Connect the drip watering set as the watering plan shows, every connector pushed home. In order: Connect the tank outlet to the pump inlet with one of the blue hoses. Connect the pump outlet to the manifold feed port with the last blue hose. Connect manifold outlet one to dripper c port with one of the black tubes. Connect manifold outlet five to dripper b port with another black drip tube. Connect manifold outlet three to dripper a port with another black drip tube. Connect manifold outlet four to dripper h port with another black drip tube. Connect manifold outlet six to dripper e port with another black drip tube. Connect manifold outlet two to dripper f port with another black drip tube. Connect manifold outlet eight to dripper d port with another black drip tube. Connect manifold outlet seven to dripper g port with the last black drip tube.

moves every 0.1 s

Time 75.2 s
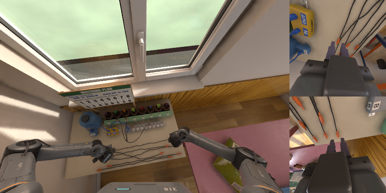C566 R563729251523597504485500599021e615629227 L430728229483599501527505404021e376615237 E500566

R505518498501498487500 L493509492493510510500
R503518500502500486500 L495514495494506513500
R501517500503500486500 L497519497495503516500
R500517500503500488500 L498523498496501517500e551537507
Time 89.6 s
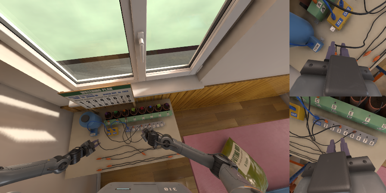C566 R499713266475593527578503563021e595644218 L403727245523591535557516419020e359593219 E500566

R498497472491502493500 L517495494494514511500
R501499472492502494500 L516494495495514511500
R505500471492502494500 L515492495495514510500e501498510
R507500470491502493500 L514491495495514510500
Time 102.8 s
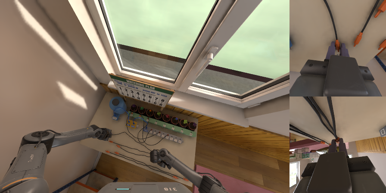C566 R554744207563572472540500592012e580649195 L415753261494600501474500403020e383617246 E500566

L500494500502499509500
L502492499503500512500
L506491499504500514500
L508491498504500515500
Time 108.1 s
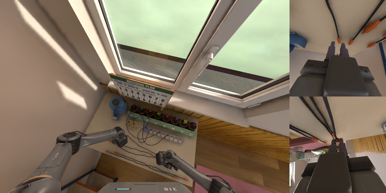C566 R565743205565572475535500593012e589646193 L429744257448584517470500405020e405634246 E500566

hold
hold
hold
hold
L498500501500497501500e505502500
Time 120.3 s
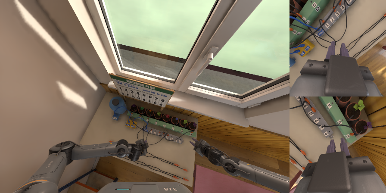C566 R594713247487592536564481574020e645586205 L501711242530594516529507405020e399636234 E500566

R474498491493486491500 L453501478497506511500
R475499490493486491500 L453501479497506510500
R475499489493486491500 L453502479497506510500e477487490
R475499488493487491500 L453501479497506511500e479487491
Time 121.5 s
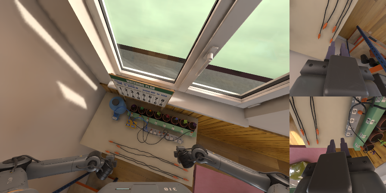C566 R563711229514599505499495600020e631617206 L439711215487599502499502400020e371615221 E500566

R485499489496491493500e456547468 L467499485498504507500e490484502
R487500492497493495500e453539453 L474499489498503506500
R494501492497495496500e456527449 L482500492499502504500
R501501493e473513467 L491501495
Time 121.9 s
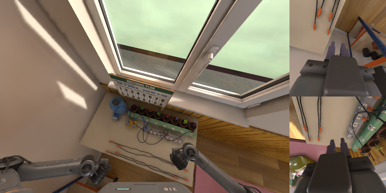C566 R559710225520598503489500599020e612633189 L428711210479598501495500400020e367610221 E500566

Re491504489
R502501500e498500498
Re499500499
Re499499499
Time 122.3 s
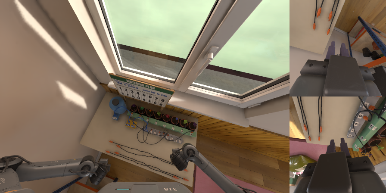C566 R559710225520598503489500599020e610634186 L428710210479598501495500400020e367609221 E500566

Re499499499
R500500500e499499501
hold
B499500496
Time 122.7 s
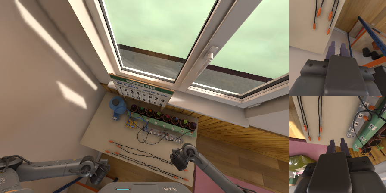C566 R559710225521598503489500599020e609634186 L428711210479598501495500400020e367609221 E500566

B498498484
B496496468
B494495454
B493494443
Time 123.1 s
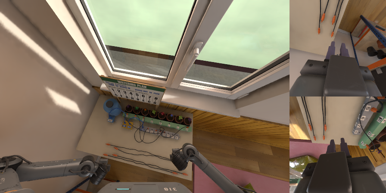C566 R559710225521598502489500599020e609634186 L429711210479598501495500400020e367609222 E500566

B492494436
B491493432
B491493432
B492494437
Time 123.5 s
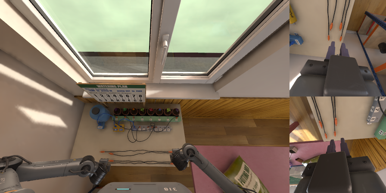C566 R559710225521598502489500599020e609634189 L429711210480598501495500400020e366609219 E500566

B493495445
B494495455
B496496469
B498498484
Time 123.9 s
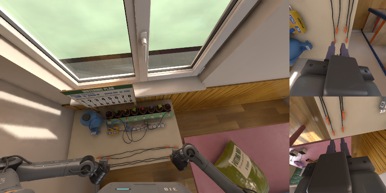C566 R559710225521598503489500599020e609634187 L429711210479598501495500400020e366609221 E500566

hold
hold
hold
hold
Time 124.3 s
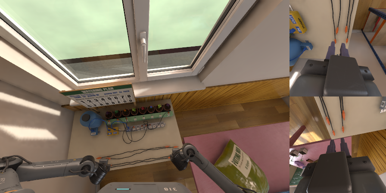C566 R559710225521598503489500599020e609634186 L428711210479598501495500400020e367609221 E500566

R500501501 L500501500
R500506503 L500506500
R502512507e525489541 L501514501
R506521512500501500500e529483548 L501524503500501500500
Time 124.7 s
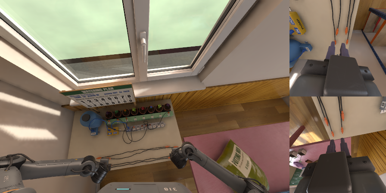C566 R560714227521598503489500599020e615632196 L429715210479598501495500400020e368610223 E500566

R509530514e521483544 L501531502500501501500
R509533516500501498500e508493533 L500533502500501503500
R507532514501501496500 L500532501500501506500
R504528509501501492500 L499528500501501509500
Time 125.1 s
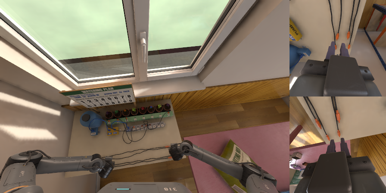C566 R563729233526596503491500600020e619629211 L429730211473596502493500400020e375619226 E500566

R504524505501500488500 L499523500501500512500
R501522501501500486500 L498520500501500514500
R501520501502500485500 L498519499501500515500
R501518500501500487500 L499518500501500513500
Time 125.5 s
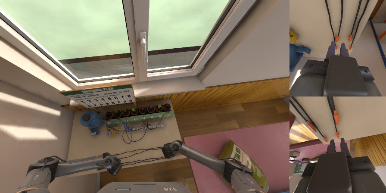C566 R564739234546589504491500600020e607638214 L428739211453588503493500400020e386632217 E500566

R501517500501500489500 L499516500501500510500
R500513500501500493500 L500512501501500507500
R499508500 L500508500
R500504500500500499500 L501504500500500501500
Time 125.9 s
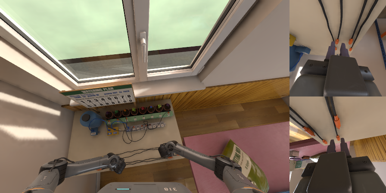C566 R564744234554584505491500600020e600642217 L428744211446584504493500400020e394638215 E500566

hold
hold
hold
R503501500500500498500 L493502500500500503500
R506503500500500496500 L487505500500500508500
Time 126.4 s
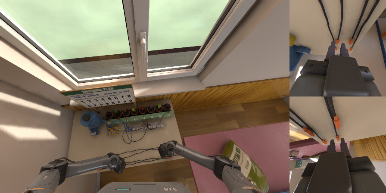C566 R564744234555584505491500600020e599642217 L428744211445583504493500400020e395639214 E500566

R509505500501500494500 L483509500501499512500
R512505500501499492500 L482510500501499513500
R513505500501499491500 L486508501501500511500
R511506500501500491500 L493507500501500508500
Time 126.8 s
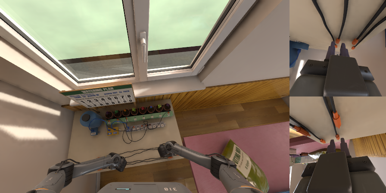C566 R570746234564576506490500600020e595644218 L419748211430571504494500400020e401643212 E500566

R508506501500500493500 L498505499500500504500
R505506501500500495500 L500502498500500502500
R502506501501500496500 L500501498
R501505500501500497500 L501502498
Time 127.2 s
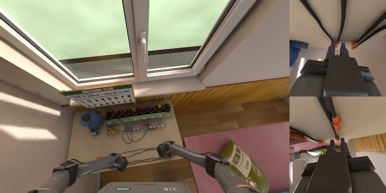C566 R572749234571570507491500600020e590646220 L419750211427568504494500400020e404644212 E500566

R501504500500500498500 L501503499
R501504500 L501503500
R500502499500500499500
hold
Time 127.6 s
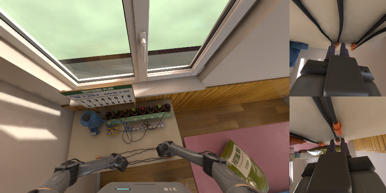C566 R573751234573568507491500600020e588646220 L419751210427568505494500400020e405644212 E500566

R499500500
R500500501500500500480 L500500500500500500480
hold
hold
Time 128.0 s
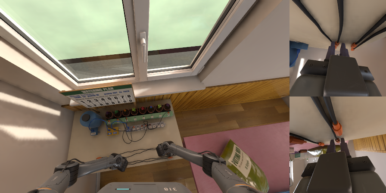C566 R572751235573568507491500600020e588646220 L419751210427568504494500400020e405644212 E500566

hold
hold
hold
hold
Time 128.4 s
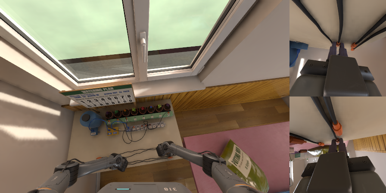C566 R572750235573568507491500600012e588646220 L419751210427568504494500400013e405644212 E500566

hold
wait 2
R499497499501501503500 L501496500501499498500
R499493499502502505500 L501492500503497495500
R498487501503504508500 L504486502505495491500
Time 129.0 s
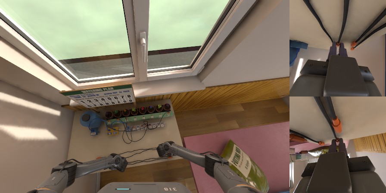C566 R572749234571570507492498600011e591645220 L420749210429570504495501400013e402643212 E500566

R495481503504506512500 L508479506506494488500
R492477507505507514500 L515474514507493487500
R488475511506507514500 L522471521508492486500
R485474515506507514500 L527470525508492486500
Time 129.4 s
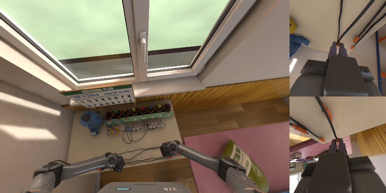C566 R569741236557582506502491600011e604640215 L425739215442581505506511401013e390636212 E500566

R483474516505507515500 L529469527508492486500
R484474516505507515500 L531468529508492486500
R484474517506507514500 L531468530508492486500
R483473518506507514500 L531470530508492486500
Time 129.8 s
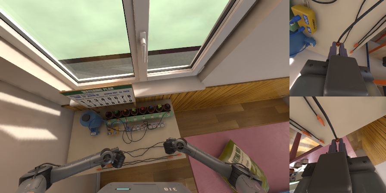C566 R561727245536593509517484597011e611636208 L440723229463592510524521405013e384631209 E500566

R482473517506506515500 L532472532508492486500
R482475518506506515500 L534476533508493486500
R481477520506507515500 L536481535508493486500
R478480523505507515500e498502495 L537484538508492486500
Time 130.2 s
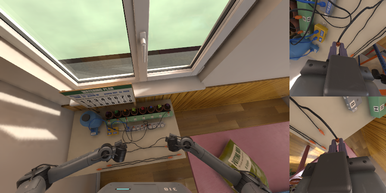C566 R554717252518597514529481594011e614634201 L453714241479596518538524411013e384632209 E500566

R476483524505507514500e497503500 L538485538508492485500
R476485526506507514500e498502502 L536488540508492485500
R475487526506507515500e501500504 L533492542508492486500e507501533
R476489527506507515500e501500506 L532496544508492486500
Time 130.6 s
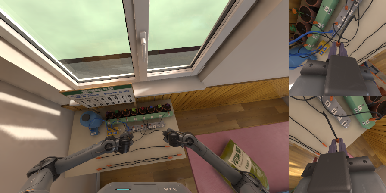C566 R542709264495597523545482587011e613635202 L471707261500596529556524421013e389634219 E500566

R475493528506507515500e499500507 L530498547508493486500
R475498528506507515500 L529500545508493485500
R475502527506507515500 L529500546508492485500
R478509524506507515500 L528501547508492486500
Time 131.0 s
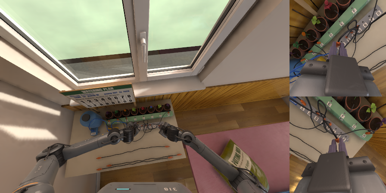C566 R531708277477592533558486580011e611636205 L484707282516590541570519432013e393633232 E500566

R482518518506506515500 L527503545508492486500
R489528511506507515500 L524510538508493486500
R494536506506507515500 L518519529507493487500
R497540502505506513500 L510531517506494489500
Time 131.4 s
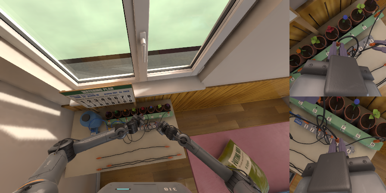C566 R525717283463583542568493573011e607638202 L494710298527581552580512441013e401636237 E500566

R498540501504505511500 L505539509505495491500
R498534500503504508500 L502538502504497494500e518510496
R499527499502502504500 L500532499502498497500
R500519500 L499522499
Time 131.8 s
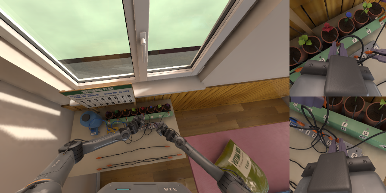C566 R524734283454573550573500568011e600642201 L497726302533573560585506447013e409641235 E500566

R500511500 L499514499
R500505500 L500507499
hold
L500500499
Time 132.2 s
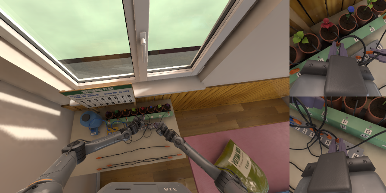C566 R524737283454573550573500568011e599643201 L497730302533573560585506447013e411642235 E500566

hold
hold
hold
R500503500 L500503500
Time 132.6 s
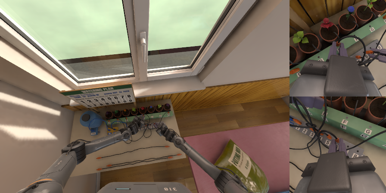C566 R524737283454573550573500568011e599643201 L497730302533573560585506447013e411642235 E500566

R500506500500501501500 L500506500501500500500
R500506500 L500506500
R500506500500500500500 L500506499
R500505500 L500505499
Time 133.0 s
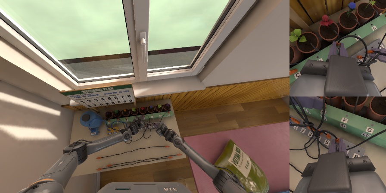C566 R524740283454573550573500568011e597644202 L497733302533573560585506447013e412642234 E500566

R500505499499500499500 L499505499499500501500
R501504498 L499504499
hold
R501503498 L499503499
hold
R501504498 L499504499
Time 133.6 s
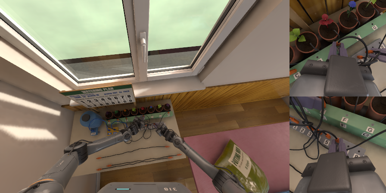C566 R524740283454573550574500568011e597644202 L497734302532573560585506447012e413643234 E500566

R501508497498500499500 L498508498498501502500
R502513495497500498500 L497513496496501503500
R503516493497499497500 L496516494496500503500
R504519491496499496500 L494520492496500503500
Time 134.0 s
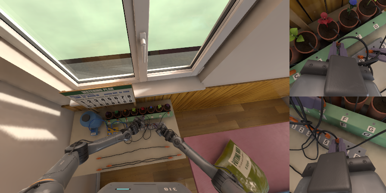C566 R524742283454573550573500568011e596644202 L497735302532574559584506446012e414643234 E500566

R504521489495500495500 L493521491495501504500
R505520488494500495500 L492522489
R505521488 L492523489495501506500
R504520488 L493522489
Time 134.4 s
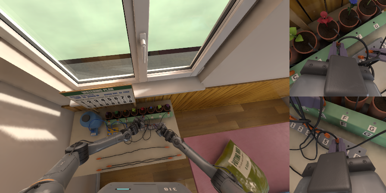C566 R524743283454574549573500568011e595645202 L497736301533574559584506446013e414643233 E500566

R503514492496500497500 L495515493496500504500
R501507495498501499500 L497508496498499502500e502500504
R500503498499501499500 L498503498499499501500
R500500500500501500500 L500500500500499500500
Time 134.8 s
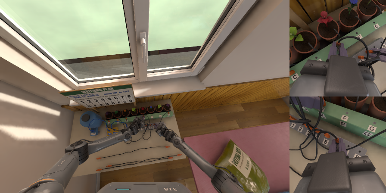C566 R524742283454573550573500568011e595645202 L497735302533574559584506447012e414643235 E500566

R500499500 L500499501
R499499500500500500500 L500499501500500500500
hold
hold
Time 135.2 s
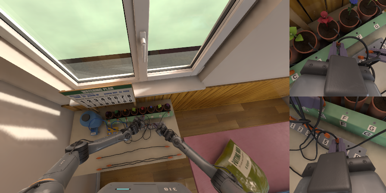C566 R524742284454573550574500568011e595645203 L497735302532574559585506447012e414643235 E500566

R499499500500500500510 L500499500501500500510
L500499500501500500508
hold
L499500500500500500500
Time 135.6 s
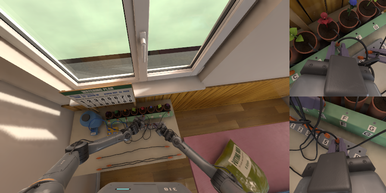C566 R524742284454573550574500568013e595645203 L497735302532573560585506447020e414643235 E500566

R500500500
L500501500
R501500500 L500501499
R502497498 L498499496
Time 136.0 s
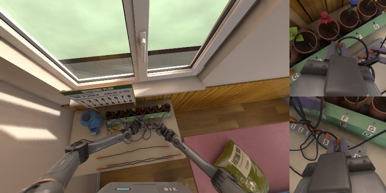C566 R524742284454573550574500568021e595645203 L497735302532573560585506447020e414643235 E500566

R504492496 L495497492
R506486493500499500500 L493490486499501501500
R508481491500498499500 L493481483498502502500
R508477491498496496500 L494469483497504504500
